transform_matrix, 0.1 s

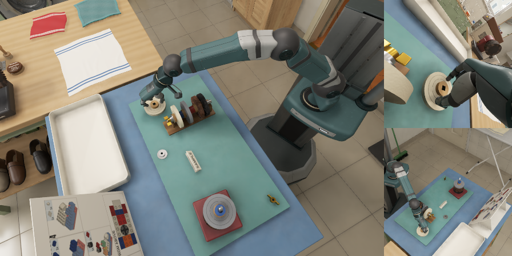R 577 -511 905, -9 -13 -99, 84 -55 0, 33, tips 15 12 125, 15 76 125, 6 43 74. Base. Camera 820 -23 1647, -31 -34 -89, -67 74 -4
matrix: 0.541 0.836 -0.091 0.577 0.826 -0.548 -0.130 -0.511 -0.158 -0.005 -0.987 0.905; gripper: 0.033; thumb: 0.015 0.012 0.125; index: 0.015 0.076 0.125; middle: 0.006 0.043 0.074
base: 0.000 0.000 0.000

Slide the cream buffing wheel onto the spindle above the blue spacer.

matrix: 0.542 0.835 -0.091 0.577 0.825 -0.549 -0.131 -0.512 -0.160 -0.004 -0.987 0.901; gripper: 0.028; thumb: 0.015 0.016 0.125; index: 0.015 0.072 0.125
